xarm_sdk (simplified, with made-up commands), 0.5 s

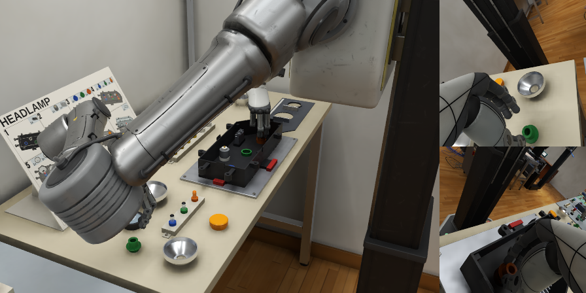R 335 -348 48, 0 0 -100, -44 90 0, 14, tips 16 36 134, 25 65 135, 7 66 135, -11 47 60. L 415 252 80, 0 0 -100, 78 63 0, 35, tips 14 -25 134, 26 -77 136, 7 -76 135, -11 -44 72. Base. Camera -113 905 694, 38 -80 -47, -90 -43 -1
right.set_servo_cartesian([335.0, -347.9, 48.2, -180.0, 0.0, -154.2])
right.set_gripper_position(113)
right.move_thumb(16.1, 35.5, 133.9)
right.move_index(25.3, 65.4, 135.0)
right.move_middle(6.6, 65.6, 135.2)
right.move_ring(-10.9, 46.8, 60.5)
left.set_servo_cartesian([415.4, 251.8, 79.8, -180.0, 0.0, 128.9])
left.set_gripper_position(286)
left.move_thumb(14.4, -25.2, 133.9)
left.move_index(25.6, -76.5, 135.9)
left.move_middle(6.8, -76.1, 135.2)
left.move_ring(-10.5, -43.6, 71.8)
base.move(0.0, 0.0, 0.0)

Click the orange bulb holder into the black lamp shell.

right.set_servo_cartesian([334.7, -348.0, 45.3, -179.9, 0.0, -154.2])
right.set_gripper_position(1)
right.move_thumb(15.6, 52.6, 128.4)
right.move_index(24.7, 57.6, 133.2)
right.move_middle(6.2, 57.9, 132.3)
right.move_ring(-10.9, 46.9, 60.5)
left.set_servo_cartesian([415.1, 251.9, 79.2, -180.0, 0.0, 128.9])
left.set_gripper_position(289)
left.move_thumb(14.2, -25.0, 133.9)
left.move_index(25.6, -77.0, 136.2)
left.move_middle(6.8, -76.3, 135.2)
left.move_ring(-10.5, -43.6, 72.1)
base.move(0.1, 0.1, 0.0)
